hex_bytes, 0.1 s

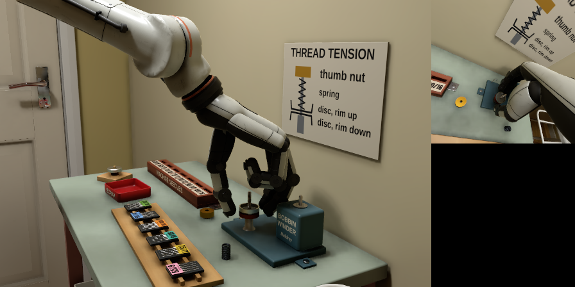R 56 258 689, 1 100 0, 98 -1 22, 43, tips 21 34 176, 34 99 178, 9 98 178, -14 57 94, -30 55 85. Camera 315, 0 22 98, 100 0 0

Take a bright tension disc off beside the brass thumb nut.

7FF8067FF8028017F2C038008138008007EF8008007F3800800800800800800800
